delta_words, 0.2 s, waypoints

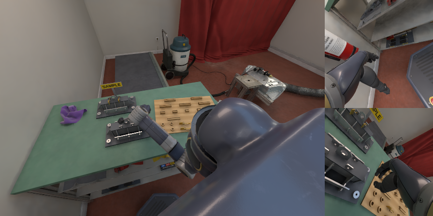R -110 607 465, 19 97 15, -25 -10 96, 15, tips 15 32 124, 23 62 125, 6 62 125, -10 40 66, -21 39 59. L -235 989 -227, 0 100 0, 70 0 -71, 96, tips 15 12 123, 21 -106 124, 4 -106 125, -13 -107 122, -28 -104 102. Base. Head -45 48. Camera 1605, 0 74 67, 100 0 0

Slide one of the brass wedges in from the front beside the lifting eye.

R right 46 down 15 away 6 tipaway 1 cw 1 tipright 6 open 1t500500500i500500500m500501500r500500500l499500500 L right 0 B500500500
